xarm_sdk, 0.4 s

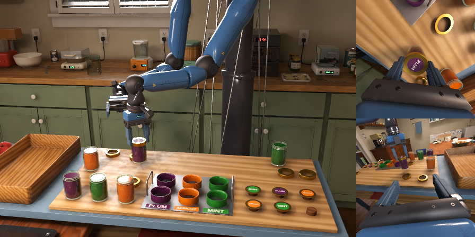R 502 -178 143, 56 81 -18, 82 -57 0, 86. L 604 122 132, 0 0 -100, 97 -23 0, 59. Base. Camera 1359 1242 731, -61 -71 -36, -76 66 -2
right.set_servo_cartesian([501.5, -177.6, 142.9, -178.9, -79.8, 53.9])
right.set_gripper_position(778)
left.set_servo_cartesian([603.8, 121.6, 132.3, 179.9, -0.1, 76.6])
left.set_gripper_position(533)
base.move(0.0, 0.0, 0.0)

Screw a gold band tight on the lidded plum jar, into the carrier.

right.set_servo_cartesian([515.0, -75.1, 125.7, -179.2, -79.9, 54.1])
left.set_servo_cartesian([588.6, 111.8, 140.5, 179.8, -0.1, 106.8])
left.set_gripper_position(444)
base.move(0.0, 0.1, 0.0)
